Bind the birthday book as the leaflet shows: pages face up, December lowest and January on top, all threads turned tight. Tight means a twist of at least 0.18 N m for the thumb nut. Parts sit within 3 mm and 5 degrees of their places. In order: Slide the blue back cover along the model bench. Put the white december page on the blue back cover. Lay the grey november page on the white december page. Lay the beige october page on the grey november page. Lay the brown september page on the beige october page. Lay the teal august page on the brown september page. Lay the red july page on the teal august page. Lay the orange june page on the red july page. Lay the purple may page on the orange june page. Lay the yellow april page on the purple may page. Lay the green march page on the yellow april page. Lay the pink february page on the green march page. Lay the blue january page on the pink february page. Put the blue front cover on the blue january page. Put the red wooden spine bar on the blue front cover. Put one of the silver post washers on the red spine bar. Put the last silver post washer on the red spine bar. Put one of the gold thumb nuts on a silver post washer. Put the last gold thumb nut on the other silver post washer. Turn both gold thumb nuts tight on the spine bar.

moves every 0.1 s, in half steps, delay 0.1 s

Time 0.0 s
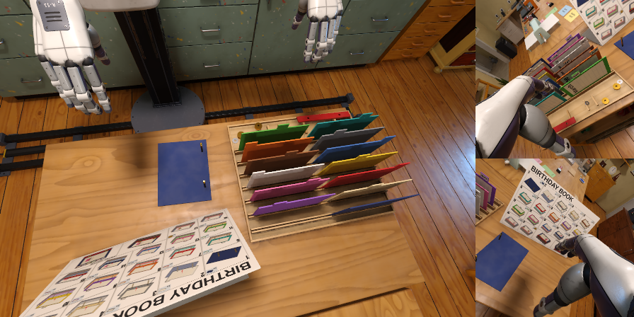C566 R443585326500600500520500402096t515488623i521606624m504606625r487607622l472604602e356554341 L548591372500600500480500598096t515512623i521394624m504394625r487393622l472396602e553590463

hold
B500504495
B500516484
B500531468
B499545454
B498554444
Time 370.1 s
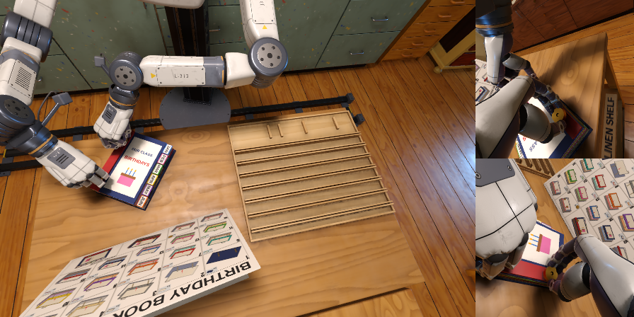C566 R417647299500600500579500439013t508532623i523561626m505558625r490541557l478541552e366614384 L426646328500600499565500576017t515471624i524438625m506440625r490458556l478458551e525600360

R500500502500552500500t513534485i497481492l500501499
R500500502500528500500t514533485r500501499
Rt515531487i496483493r500501499
hold
Rt517530487i496484493m498486493r500501499
R502498502t515526491i496486495m498488495r500501500 Lt501484496i498508498m500506498r499499500
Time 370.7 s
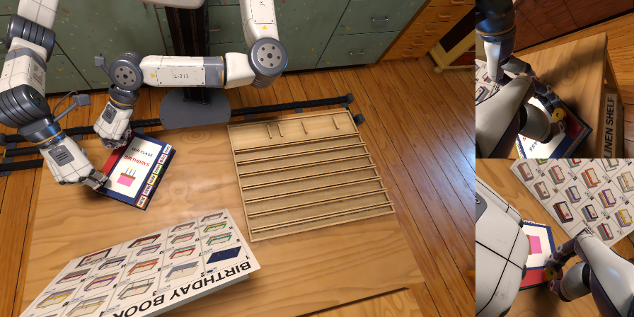C566 R416647299500600500558499419012t508532623i525559625m508559625r490542556l478542551e364618388 L426646328500600499565500576017t515471624i524438625m506440625r490458556l478458551e525600360

Rt506511497i498494498m499495498 Lt500493498i499503499m500503499r500499500
Rt499500500i500501500m501501500r500499500 Lt500501500i500499500m500499500r500501500
Rt499498500i500502500m501503500r500499500 Lt500503500i500497500m500497500r500501500
Rt500496500i500504500m501504500 Lt500504500i500495500m500495500
Rt504491500i499510500m500510500r500500503l500499503 Lt500505500i500494500m500492500r500500503l501502503
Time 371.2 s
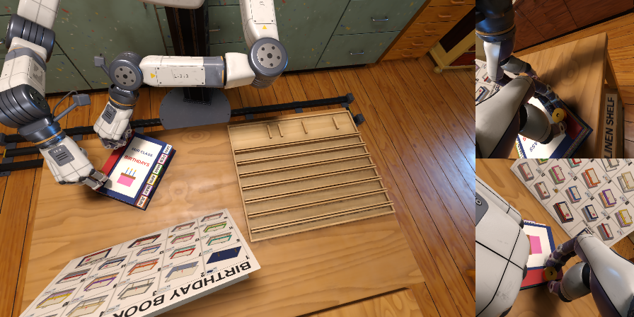C566 R416646299500600500558500419017t507530624i526562626m507561625r490542556l478542551e364618388 L426646328500600499565500576021t515474625i524437625m506438625r490458556l478458551e525600360

Rt507492500i498509499m499510499r500499504 Lt500502500r500501503l500501503
Rt507496501i498505500m499507500r500497505l501498506 Li500497500r500501507l500501503
Rt504501501m499501500r500499506l500499503 Ll501503504
Rl500500503 Ll501502504
Rr500501503l500500502 Lr500500502
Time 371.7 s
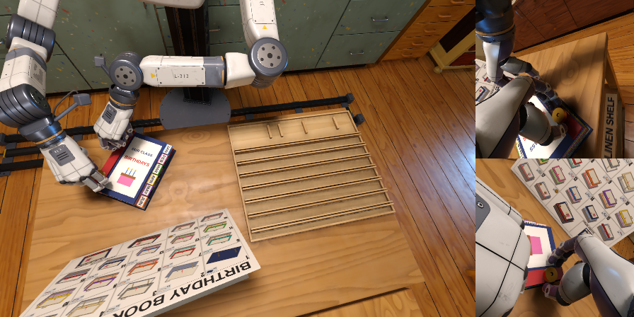C566 R417646299500600500558500419034t514522624i524571626m507571625r490540562l478540556e364618388 L426646328500600499565500576031t515477624i524430625m506431625r490460563l478460555e525600360

R500496500r500500502 L500496500r500500502l500500502
R500492500 L500490500r500500502
R500482500l501500501 L500482500l500500502
R500476500 L502476500
R500476500 L502478500
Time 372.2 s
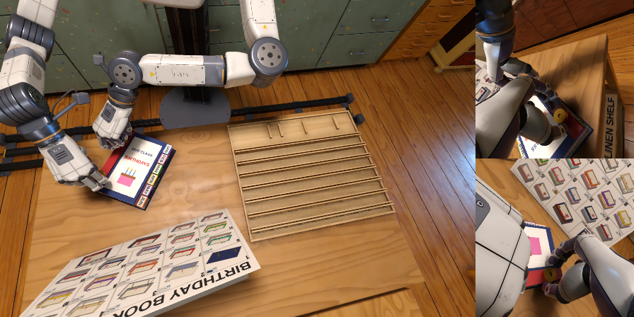C566 R417645299500600500558500419032t514523625i524570626m506570625r490540566l478540558e364617388 L426644328500600499565500576031t515477624i524430625m506431625r490460566l478462559e525600360

R500482500l500499501 L500482500
R500490500
hold
hold
R498500498500494500500 L500504502502498500500
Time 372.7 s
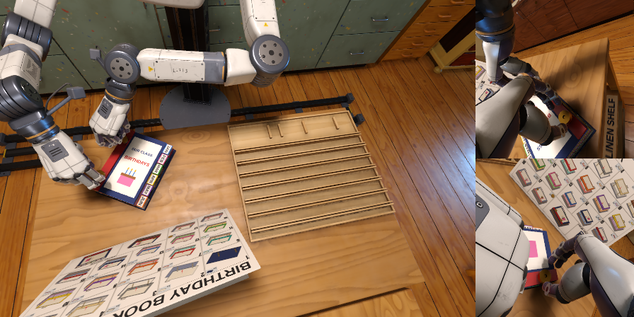C566 R417641299500600500558500419032t514523625i524570626m506570625r490540566l479539560e364616387 L426641328500600499565500576031t515477624i524430625m506431625r490459566l478461560e525598359

R498500498500484500500 L500508502502496502500
R498502498500468500500 L498508502
R500504500500456500500 L500504500500498500500
R500502500500446500500
R500502502500442500500
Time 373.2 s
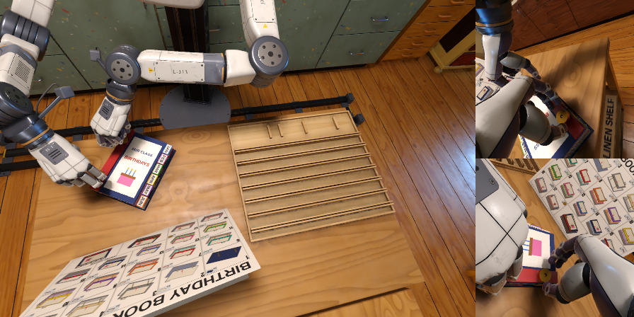C566 R416641299500600500576500435032t514523625i524570626m506570625r490540566l479539560e364614385 L426642328500600500563500578031t515477624i524430625m506431625r490459566l478461560e525599359

R502502502500440498500
R502502502500438500500
R500502500500438500500
R502502500500440500500
R502502502500442500500
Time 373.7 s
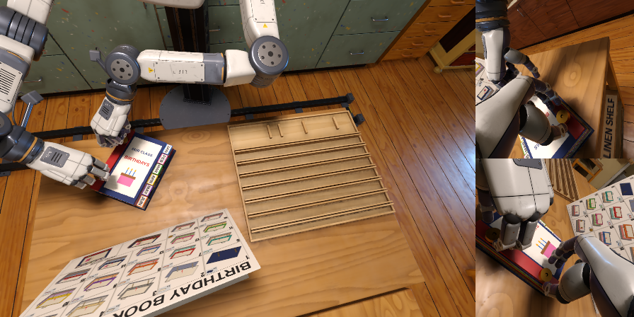C566 R417642300500600500599500484032t514523625i524570626m506570625r490540566l479539560e370606378 L426642328500600500563500578031t515477624i524430625m506431625r490459566l478461560e525599359

R502500502500448500500
R500500500500462500500
R500500500500476502500
R498502500500488502500
hold
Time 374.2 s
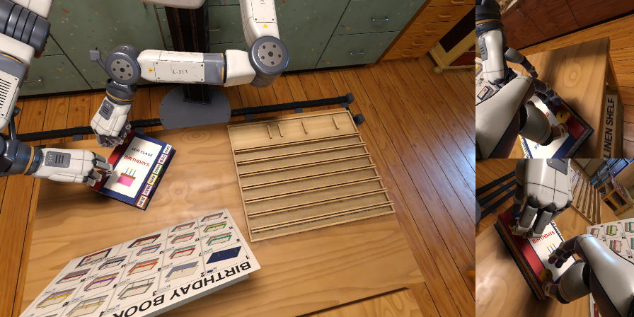C566 R417642300500600500598500519032t514523625i524570626m506570625r490540566l479539560e380596371 L426642328500600500563500578031t515477624i524430625m506431625r490459566l478461560e525599359

hold
hold
R500504500 L500504500
R498508498 L500508498
R498514498 L500516498
R500518498 L500520500
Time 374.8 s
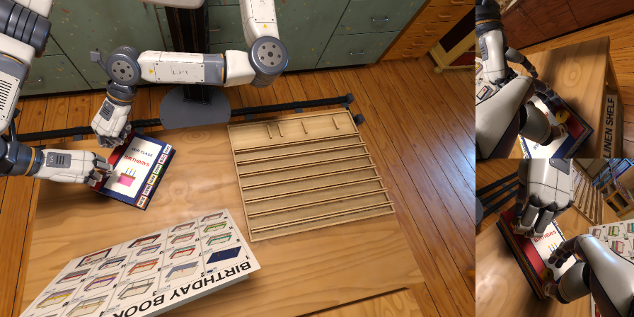C566 R416643300500600500598500519032t514523625i524570626m506570625r490540566l479539560e381596370 L426643328500600500563500578031t515477624i524430625m506431625r490459566l478461560e524599359

R500518500 L500518500
R500512500 L500512500
R500506500
hold
L500500500
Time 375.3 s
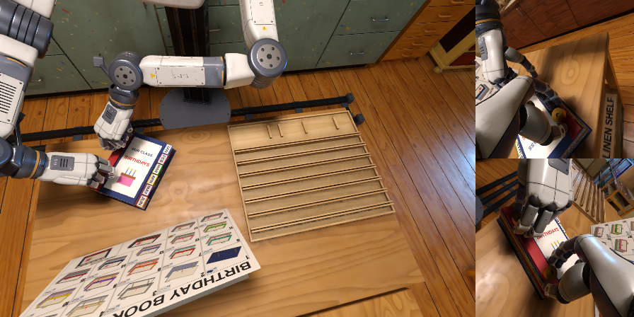C566 R416646300500600500598500519032t514523625i524570626m506570625r490540566l479539560e382596370 L426646328500600500563500578031t515477624i524430625m506431625r490459566l478461560e524601360

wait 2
Lt500489500i500511500m500510500
Lt500495499i499501500m500501500
Lt500496500i500503500m500503500
Li500503500m500502500
Lt501491498i500506499m500505499r500500499l501499499
Lt501485496i499508498m500507498r500500497l501500497
